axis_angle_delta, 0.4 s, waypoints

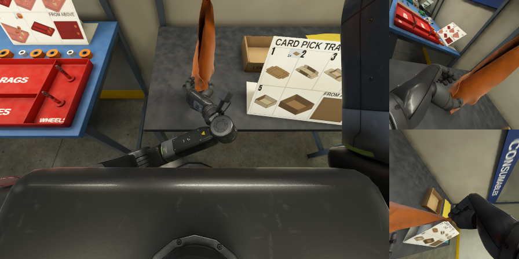R 486 -25 387, -7 -64 -76, 96 -26 14, 0, tips 15 53 121, 23 54 127, 4 52 127, -13 47 122, -27 49 109. L 428 -23 156, 94 -20 -26, -21 -98 0, 50, tips 15 -14 124, 21 -79 125, 4 -79 125, -13 -80 122, -28 -82 110. Base. Head 0 66. Camera 60 0 573, 39 0 -92, 0 -100 0

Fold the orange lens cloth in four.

right position: 0.0 0.0 0.0; rotation: -0.91 0.40 0.07 0.1; gripper: 0.0; thumb: 0.6 2.9 -2.0; index: -0.5 -2.8 -1.5; middle: 0.1 -1.6 -1.0; ring: 0.0 0.0 0.0; little: 0.0 0.1 0.0
left position: 0.4 -0.9 -0.1; rotation: 0.99 0.12 -0.08 0.6; gripper: 3.7; thumb: 0.0 -0.7 0.0; index: 0.0 0.7 0.0; middle: 0.0 0.7 0.0; ring: 0.0 0.7 0.0; little: 0.0 0.5 0.0
base: 0.0 0.0 0.0
head: 0.3 -0.5
